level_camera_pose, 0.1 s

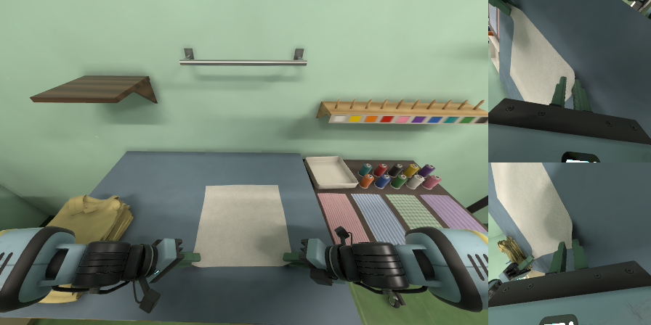R 129 509 147, -59 76 25, 70 65 -29, 14. L -142 509 146, 59 77 24, -71 64 -31, 14. Base. Head 0 43. Camera 535, 0 68 73, 100 0 0
R532627287441576525570565471014 L464627287559577524429564469014 B500500500 E500500

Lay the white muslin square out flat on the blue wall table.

R535627286440576525570565471017 L461627286559577524429563469014
